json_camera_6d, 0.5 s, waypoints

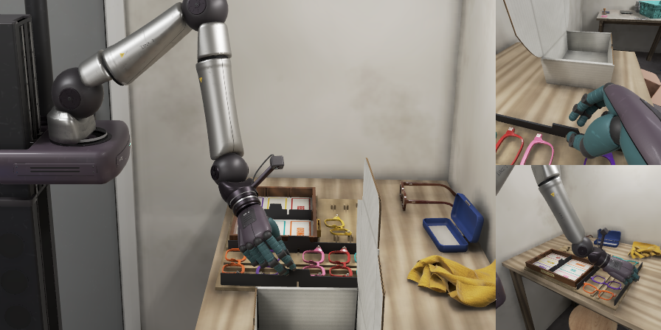R 79 197 1565, 59 80 11, -15 25 -96, 15, tips 15 32 124, 24 61 125, 6 61 126, -10 41 66, -21 39 60. Base. Camera 731, -1 -95 -31
{"arm": {"position": [0.079, 0.197, 1.565], "rotation": [0.790, -0.552, -0.267, -0.151, 0.248, -0.957], "gripper": 0.015, "thumb": [0.015, 0.032, 0.124], "index": [0.024, 0.061, 0.125], "middle": [0.006, 0.061, 0.126], "ring": [-0.010, 0.041, 0.066], "little": [-0.021, 0.039, 0.060]}, "base": [0.000, 0.000, 0.000]}

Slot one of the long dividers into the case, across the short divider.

{"arm": {"position": [0.079, 0.216, 1.570], "rotation": [0.790, -0.552, -0.267, -0.151, 0.247, -0.957], "gripper": 0.000, "thumb": [0.015, 0.040, 0.124], "index": [0.023, 0.052, 0.126], "middle": [0.006, 0.051, 0.125], "ring": [-0.010, 0.041, 0.065], "little": [-0.021, 0.039, 0.060]}, "base": [0.000, 0.000, 0.000]}
